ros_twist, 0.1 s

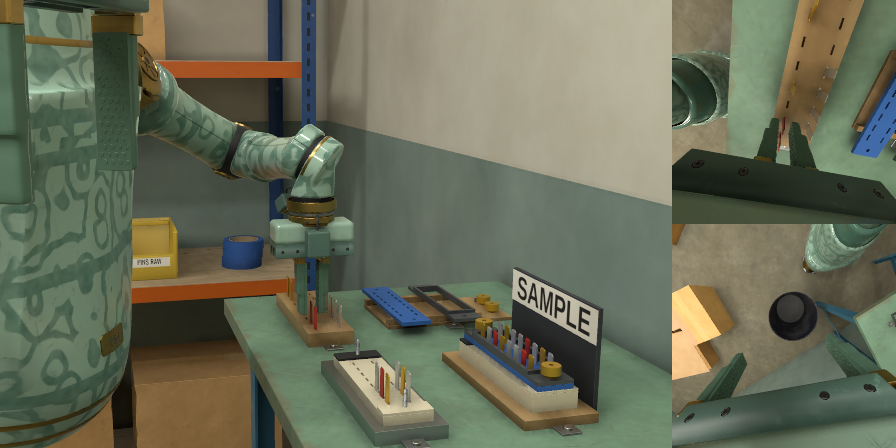R 341 -482 337, 0 0 -100, 0 100 0, 110. L 330 284 49, 0 0 -100, 92 39 0, 16. Base. Camera 528 -878 384, -14 97 -18, 99 14 1

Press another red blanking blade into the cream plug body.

right_twist: {linear: {x: 0.000, y: 0.000, z: 0.000}, angular: {x: 0.00, y: 0.00, z: 0.00}}
right_gripper: {position: 0.110}
left_twist: {linear: {x: -0.004, y: -0.001, z: -0.003}, angular: {x: 0.00, y: 0.00, z: 0.00}}
left_gripper: {position: 0.000}
cmd_vel: {linear: {x: 0.000, y: 0.000}, angular: {z: 0.00}}
